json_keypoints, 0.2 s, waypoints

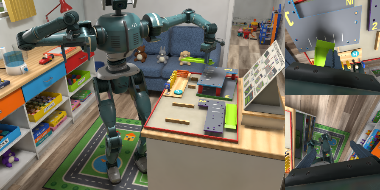R 239 -313 347, 0 -1 -100, -19 -98 1, 110. L 268 491 201, -4 -2 -100, 35 -94 1, 3. Base. Camera 1575 -523 800, -82 35 -46, 41 91 -3
{"right": {"points": [239.2, -311.9, 467.2, 251.3, -248.9, 346.7, 226.1, -376.4, 347.6]}, "left": {"points": [272.4, 493.6, 321.1, 271.8, 480.0, 201.3, 263.6, 501.7, 201.1]}, "base": [0.0, 0.0, 0.000]}

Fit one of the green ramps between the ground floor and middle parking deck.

{"right": {"points": [238.1, -311.4, 467.0, 251.0, -248.1, 346.7, 226.1, -375.7, 347.2]}, "left": {"points": [281.2, 520.4, 331.2, 285.8, 510.0, 211.3, 274.0, 526.5, 211.1]}}
